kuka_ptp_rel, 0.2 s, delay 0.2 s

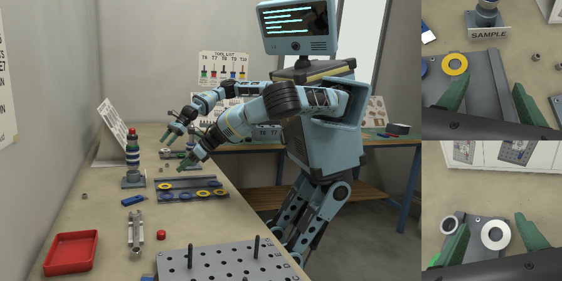R joints 107 42 -114 81 76 -22 -157, 673 -228 65, 62 35 -70, 49 -87 0, 67. L joints 116 37 -124 106 34 -45 -91, 593 166 77, 69 -16 -70, -23 -97 0, 64. Torso joints 472. Base. Camera 619 1209 463, -13 -96 -26, -99 12 4

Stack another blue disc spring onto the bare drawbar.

R: PTP_REL {A1 0.00, A2 0.05, A3 0.01, A4 0.08, A5 -0.11, A6 0.00, A7 0.10}
L: PTP_REL {A1 -0.78, A2 0.16, A3 -0.39, A4 -5.72, A5 3.41, A6 4.81, A7 -4.94}
